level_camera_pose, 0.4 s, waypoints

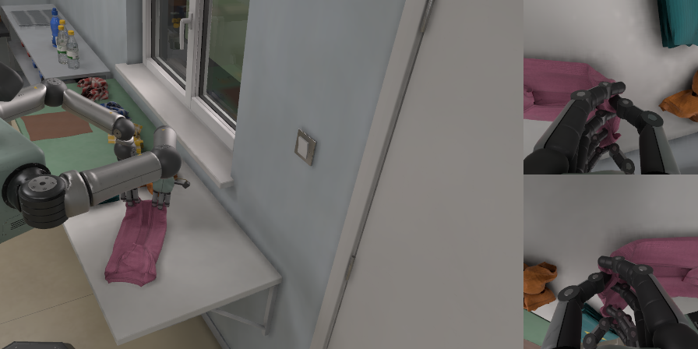R -234 1205 1544, -8 100 6, 2 6 -100, 3, tips 0 -7 143, 23 -8 141, 0 13 147, -23 3 147. L -343 1204 1545, 8 100 6, -2 -5 100, 1, tips 0 6 142, 23 10 140, 0 -13 148, -23 5 143. Base. Camera 2049, 7 55 83, 99 -12 0
R442801636492600506502506400003t500500500i500500500m500500500r500500500 L414801636508600506498495600001t500500500i500500500m500500500r500500500 B500500500

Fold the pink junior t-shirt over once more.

R442794627492598516502516401000t500520488i500499499m500485494r500485492 L415794628508599515498485599000t500482489m500519492r500507496
